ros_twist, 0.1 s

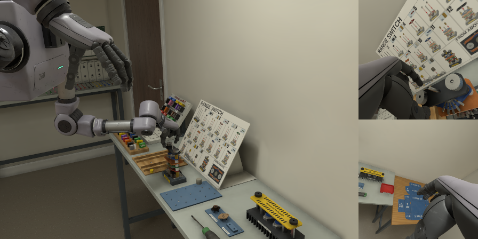R 325 -310 599, 0 0 -100, 100 0 0, 96, tips 15 -12 123, 26 105 124, 5 106 125, -16 106 122, -40 102 103. L 360 418 157, -12 25 -96, -70 -71 -10, 26, tips 15 -18 124, 23 -74 126, 5 -43 74, -11 -40 66, -27 -38 59. Base. Camera 550 -956 752, -10 94 -33, 100 9 -4

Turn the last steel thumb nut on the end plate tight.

right_twist: {linear: {x: 0.000, y: 0.000, z: 0.000}, angular: {x: 0.00, y: 0.00, z: 0.00}}
right_gripper: {position: 0.096}
right_thumb: {thumb_x: 0.000, thumb_y: 0.000, thumb_z: 0.000}
right_index: {index_x: 0.000, index_y: 0.000, index_z: 0.000}
right_middle: {middle_x: 0.000, middle_y: 0.000, middle_z: 0.000}
right_ring: {ring_x: 0.000, ring_y: 0.000, ring_z: 0.000}
right_little: {little_x: 0.000, little_y: 0.000, little_z: 0.000}
left_twist: {linear: {x: -0.009, y: -0.002, z: -0.011}, angular: {x: -0.04, y: -0.32, z: 0.02}}
left_gripper: {position: 0.025}
left_thumb: {thumb_x: 0.000, thumb_y: 0.000, thumb_z: 0.000}
left_index: {index_x: 0.000, index_y: 0.000, index_z: 0.000}
left_middle: {middle_x: 0.000, middle_y: 0.000, middle_z: 0.000}
left_ring: {ring_x: 0.000, ring_y: 0.000, ring_z: 0.000}
left_little: {little_x: 0.000, little_y: 0.000, little_z: 0.000}
cmd_vel: {linear: {x: 0.000, y: 0.000}, angular: {z: 0.00}}
